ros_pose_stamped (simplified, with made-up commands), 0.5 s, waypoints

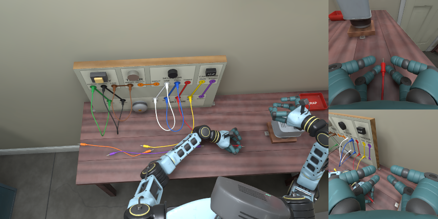R 469 -291 1140, 79 45 -43, 50 -87 0, 25, tips 19 -21 109, 19 21 110, -19 17 131, -19 -16 131. L 418 -227 828, -17 -89 -42, -98 19 0, 25, tips 19 20 109, 19 -21 109, -19 -12 132, -19 12 132. Base. Camera 29 167 1996, 46 -3 -89, -6 -100 0
right_pose: {position: {x: 0.4691, y: -0.2910, z: 1.1402}, orientation: {x: -0.816, y: -0.217, z: -0.518, w: 0.138}}
right_gripper: {position: 0.0249}
right_thumb: {thumb_x: 0.0186, thumb_y: -0.0206, thumb_z: 0.1092}
right_index: {index_x: 0.0186, index_y: 0.0205, index_z: 0.1095}
right_middle: {middle_x: -0.0186, middle_y: 0.0166, middle_z: 0.1311}
right_ring: {ring_x: -0.0186, ring_y: -0.0165, ring_z: 0.1309}
left_pose: {position: {x: 0.4176, y: -0.2275, z: 0.8279}, orientation: {x: 0.537, y: -0.648, z: 0.345, w: 0.416}}
left_gripper: {position: 0.0253}
left_thumb: {thumb_x: 0.0186, thumb_y: 0.0204, thumb_z: 0.1094}
left_index: {index_x: 0.0186, index_y: -0.0211, index_z: 0.1094}
left_middle: {middle_x: -0.0186, middle_y: -0.0119, middle_z: 0.1323}
left_ring: {ring_x: -0.0186, ring_y: 0.0120, ring_z: 0.1324}
base: {forward: 0.0000, left: 0.0000, turn_left: 0.000}

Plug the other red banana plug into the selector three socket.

right_pose: {position: {x: 0.4695, y: -0.2914, z: 1.1399}, orientation: {x: -0.816, y: -0.217, z: -0.517, w: 0.138}}
right_gripper: {position: 0.0251}
right_thumb: {thumb_x: 0.0186, thumb_y: -0.0210, thumb_z: 0.1089}
right_index: {index_x: 0.0186, index_y: 0.0205, index_z: 0.1097}
right_ring: {ring_x: -0.0186, ring_y: -0.0167, ring_z: 0.1315}
left_pose: {position: {x: 0.4262, y: -0.2109, z: 0.8711}, orientation: {x: 0.600, y: -0.595, z: 0.379, w: 0.377}}
left_gripper: {position: 0.0252}
left_thumb: {thumb_x: 0.0186, thumb_y: 0.0199, thumb_z: 0.1088}
left_index: {index_x: 0.0186, index_y: -0.0213, index_z: 0.1095}
left_middle: {middle_x: -0.0196, middle_y: -0.0049, middle_z: 0.1294}
left_ring: {ring_x: -0.0196, ring_y: 0.0054, ring_z: 0.1304}
